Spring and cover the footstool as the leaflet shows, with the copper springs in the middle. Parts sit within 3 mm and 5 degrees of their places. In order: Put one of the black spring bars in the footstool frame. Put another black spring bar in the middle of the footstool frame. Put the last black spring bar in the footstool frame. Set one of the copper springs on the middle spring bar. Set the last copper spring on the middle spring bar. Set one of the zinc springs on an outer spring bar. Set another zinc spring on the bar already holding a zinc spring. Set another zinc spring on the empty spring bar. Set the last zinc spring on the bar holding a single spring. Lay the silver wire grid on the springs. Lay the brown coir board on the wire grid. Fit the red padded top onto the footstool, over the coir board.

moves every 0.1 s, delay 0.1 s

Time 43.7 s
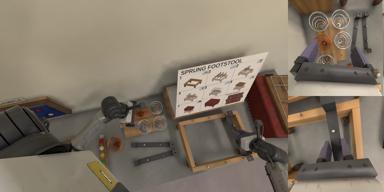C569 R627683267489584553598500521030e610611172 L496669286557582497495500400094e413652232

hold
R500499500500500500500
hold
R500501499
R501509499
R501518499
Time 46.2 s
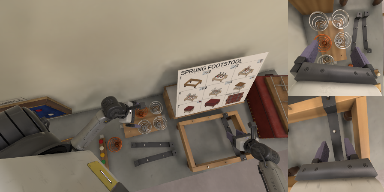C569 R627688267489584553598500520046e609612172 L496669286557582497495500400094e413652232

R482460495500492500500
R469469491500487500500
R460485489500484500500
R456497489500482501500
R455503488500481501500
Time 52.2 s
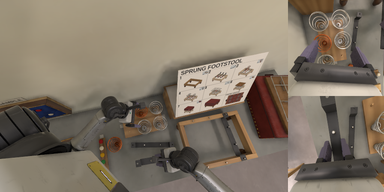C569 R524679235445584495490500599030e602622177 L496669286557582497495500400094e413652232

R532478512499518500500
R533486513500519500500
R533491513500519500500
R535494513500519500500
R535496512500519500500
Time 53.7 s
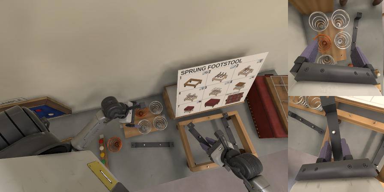C569 R580667255468584545582500558030e610606158 L496669286557582497495500400094e413652232

R535496511500519500500
R535497511500519500500
R535502511500518500500
R534508511501517500500
R524520507500513500500
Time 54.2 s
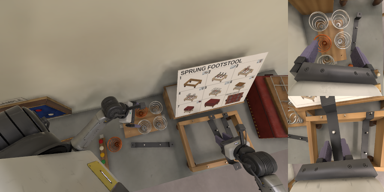C569 R599668261485583553596501526030e610607159 L496670286557582497495500400094e413652232

R514529504500508499500
R505530502
R501524500
R500516499
R500512499
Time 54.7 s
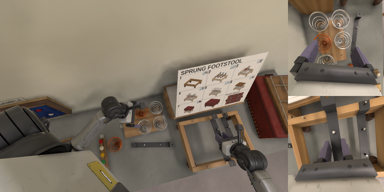C569 R603681262489583554598500519030e607613161 L496670286557582497495500400094e413652232

R500506500
hold
hold
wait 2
R500509501
R501519502500499500500
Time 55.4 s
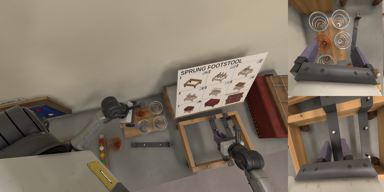C570 R603684263489583554598500520030e606615162 L496670286557582497495500400094e413652232

R500522502
R500519500
R500515499
R500511499
R500505501
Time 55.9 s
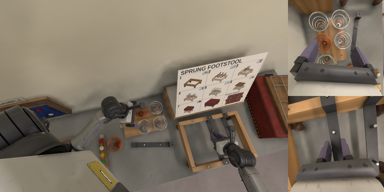C570 R603694263489583554598500520030e604619165 L496670286557582497495500400094e413652232

hold
hold
hold
R500500500500500500516
hold
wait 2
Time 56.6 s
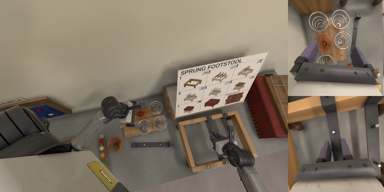C569 R603694263489584554598500520036e604619165 L496670286557582497495500400094e413652232

hold
hold
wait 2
R500490500e505493498
R500477500
R499464500500499500500
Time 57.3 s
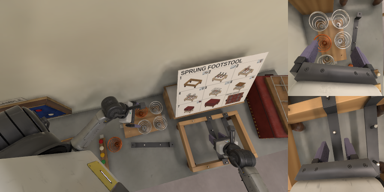C569 R603690263489584554598500520046e605616164 L496669286557582497495500400094e413652232

R494458499500497500500
R481460498500492500500
R468471497500486501500
R460486496500483501500
R458498496500482500500
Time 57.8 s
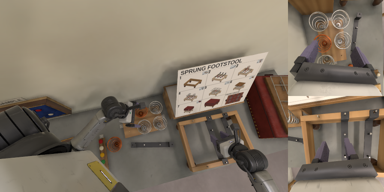C569 R591673262479583551593500538046e609610161 L496669286557582497495500400094e413652232

R456504495500481500500
R457506495501481501500
R458506495501481501500
R458505495500481500500e498506513
R457505495500482500500e498506515
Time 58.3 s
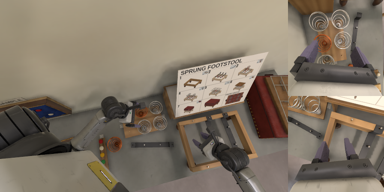C570 R567675259463583541574500568046e607613165 L496669286557582497495500400094e413652232

R458505495500482501500
R458506495500481501500
R459505495500481500500
R458505495500482500500
R458505494500482500500
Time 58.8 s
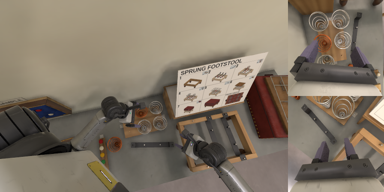C569 R544678256450583526546500589046e604619174 L496670286557582497495500400094e413652232

R458506494500482500500
R459506494500482501500
R459507494500481501500
R460510494500481500500
R464519495500484500500
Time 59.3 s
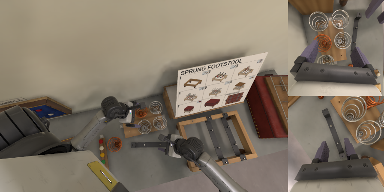C569 R522682252444583507513500599046e598626187 L496670286557582497495500400094e413652232

R468528496500486501500
R480532497500491500500
R491530498500496500500
R498524499
R500515500
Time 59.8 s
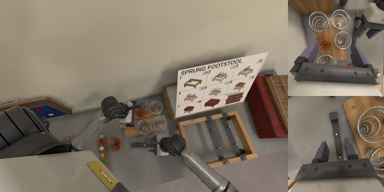C569 R512697251443582499498500600046e589634193 L496670286557582497495500400094e413652232

R500507500
R500502500
hold
hold
R500511500
R500522500
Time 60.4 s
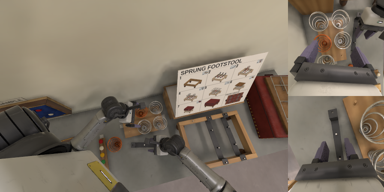C569 R512700251443582499498500600046e588635193 L496670286557582497495500400094e413652232

R499528500
R499528500
R500522499
R500515499
R501508500
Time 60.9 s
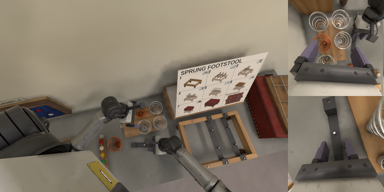C569 R512713251443582499498500600046e583639193 L496670286557582497495500400094e413652232

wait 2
R500500501500500500460
R500500501500500500460
R500500500500500500460
hold
R500500500500500500460
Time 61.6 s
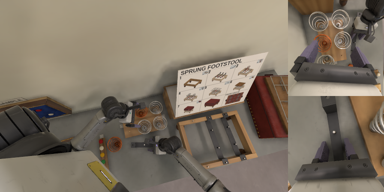C569 R512714251443582499498500600037e583639194 L496670286557582497495500400094e413652232

hold
hold
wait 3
R500489500
R500476500
R501462501
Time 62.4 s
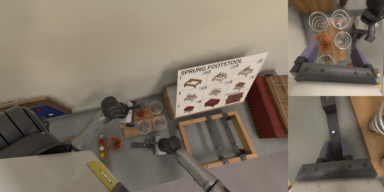C569 R512711251443582499498500600030e585637193 L496670286557582497495500400094e413652232

R501452500
R505447501500502500500e522481499
R510447501500506500500e523480495
R519452502500511500500
R525459503500516501500
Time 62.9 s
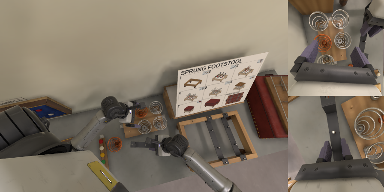C569 R515685251444583503505500600030e596628190 L496669286557582497495500400094e413652232

R529469503500518501500
R530478503500519500500
R531486504500519500500
R531490504500518500500
R531492503500518500500
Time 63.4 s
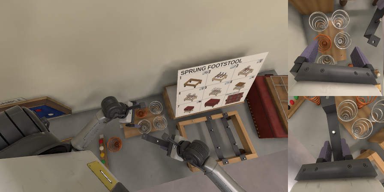C569 R532672253448582522539500592030e603621176 L496669286557582497495500400094e413652232

R531494503500519500500
R531495503500519500500
R531495503500519500500
R532495503500519500500
R532496503500519500500
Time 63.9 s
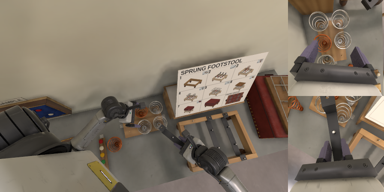C569 R549668255459582539569500573030e605616165 L496669286557582497495500400094e413652232

R532496503500519500500
R532495503500519500500
R532495502500519500500
R532497502500519499500e501493489
R532501502500518499500
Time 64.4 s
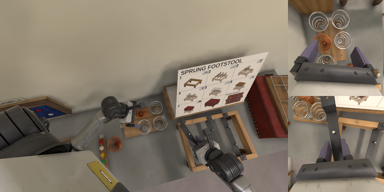C569 R566666256475582551590500544030e606613157 L496669286557582497495500400094e413652232

R530506502500517500500
R523519501500514500500
R514529501500509500500
R505529501
R501524500
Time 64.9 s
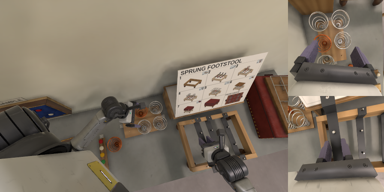C569 R578676257488582555598501520030e603618155 L496670286557582497495500400094e413652232

R501517499
R500512500
R500506500
hold
hold
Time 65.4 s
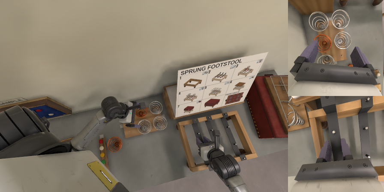C569 R578683257488582555598500521030e601620156 L496670286557582497495500400094e413652232

R500499500
hold
hold
R500509501
R500519502
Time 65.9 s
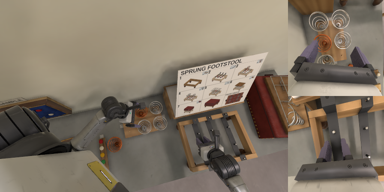C569 R578683257488582555598500521030e601621156 L496670286557582497495500400094e413652232

R499522501
R499519500
R501515500e498504504
R501511500e499503503
R500505500e499502502
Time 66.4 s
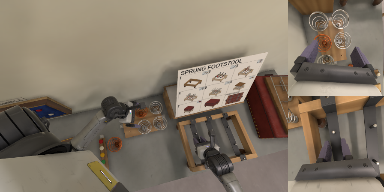C569 R578694258488582555598500521030e598624158 L496670286557582497495500400094e413652232

Re500501500
R500500500
hold
R500500500500500500516
hold
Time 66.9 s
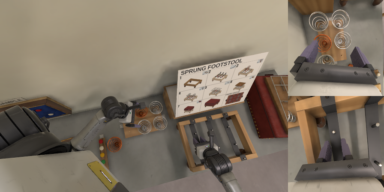C569 R578694258488582555598500521030e598624158 L496669286557582497495500400094e413652232

hold
hold
hold
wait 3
R500490500 L496501495500504500500
R500477500 L492503489500508500500
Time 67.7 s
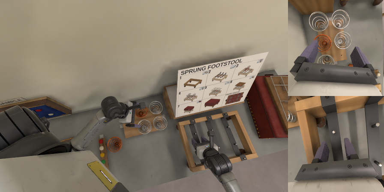C569 R578694258488583555598500521046e598624158 L496669286557582497494500400094e412652232

R498464500 L486505484500512500500
R494457500500499500540 L483507479500515500500
R479461501500494500540e509488501 L480507477500517500500e471487502
R463470502500489500540e505495508 L479508475500518500500e471486503
R451485503500487500540e498507513 L479508476500518500500e472486505
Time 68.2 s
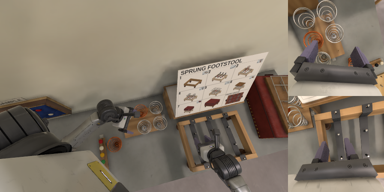C570 R572675258485582555596500526046e602618157 L487673275554582482468500405094e397646233

R445498504501485501540 L479508476500519500500e473486507
R444505503501485501539 L479507476499519500500e475486508
R445506503500485500500 L479507475499518500500e476486508
R446505503500485500500 L478508475500518500500e477486508
R449505502500486500500 L478508476500518500500e479486509
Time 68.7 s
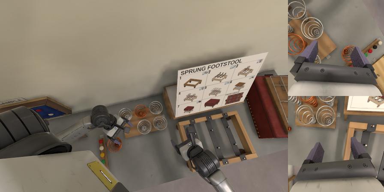C569 R543674260471582549586500551087e597628168 L476677262545582465438500422094e384639237

R457504501500487500500 L479507476500519500500e481486509
R465503501500490501500 L479507476500519500500e483487509
R476502501500493501500 L479508477500518500500
R484502501500495500500 L479508477500518501500
R493501501 L480507477500518500500
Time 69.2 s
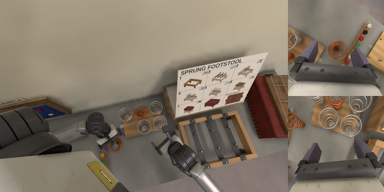C569 R523676260461582543574500567094e591634177 L464681249530582452415501448094e374632242

R498500500 L481506478499517500500
L483506481499514500500e492493504
L486505485500511500500
L490503490500508500500
L494502494500505500500
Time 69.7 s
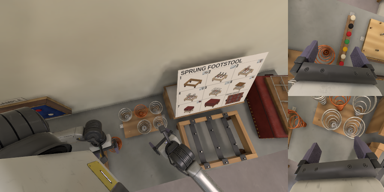C570 R522676260461582542574500568094e591634177 L455684239516582445404501472094e370628245

L497501498
L499500499500501500500
hold
hold
B499501500
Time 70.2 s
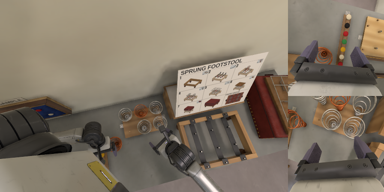C569 R522676260461582542574500568094e591634177 L454684238514582445403501476094e370628246

B493505500
B481514500
B469523500
B459529500
B455531500
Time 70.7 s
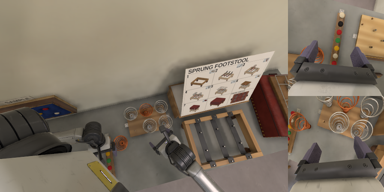C569 R522676260461582542574500568094e591634177 L454684238514582445403500476094e370628246

B457531500
B464527500
B474518500
L503500500500500500500 B487509500
hold
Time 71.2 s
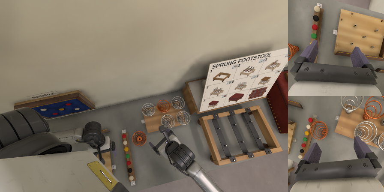C570 R522676260461582542574500568094e591634177 L453684237514582444403500475094e370627246

hold
hold
hold
L499500500
hold
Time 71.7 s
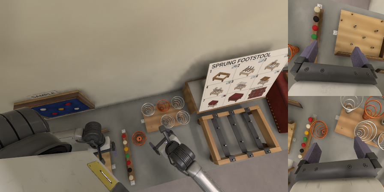C569 R522676260461582542574500568094e591634177 L454684238514582445403500475094e370628246

hold
hold
R489498500500497500500
R477497501500494500500
R463495502500490500500
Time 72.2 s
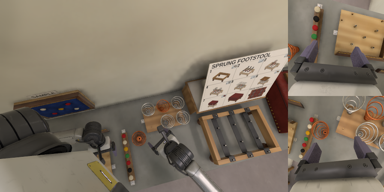C569 R517675260459582541571500571094e589636180 L454684238514582445403500476094e370628246

R454494502500487500500
R452500502500486500500
R455509501500487500500
R470520500500492501500
R485526500500496501500
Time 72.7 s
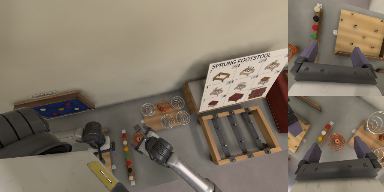C569 R495678261451582531553500585094e578642192 L454684238514582445403500476094e370628246

R496523500
R500515500
R501507500
hold
R500500500
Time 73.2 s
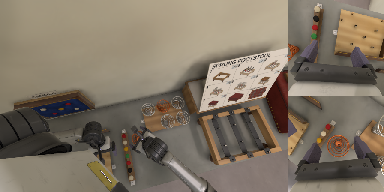C569 R494686261451581530552500585094e576644191 L454684238514582445403500475094e370628246

R500500500
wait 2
R500509500e500499501
R500518500e499501500
R500523499
R500524499
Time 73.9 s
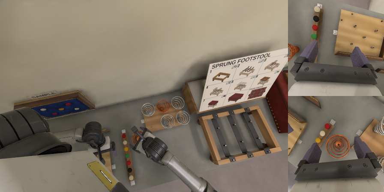C569 R494691261451581530552500585094e576644191 L454684238514582445403500475094e370628246

R500519500
R500513500
hold
R501502499
hold
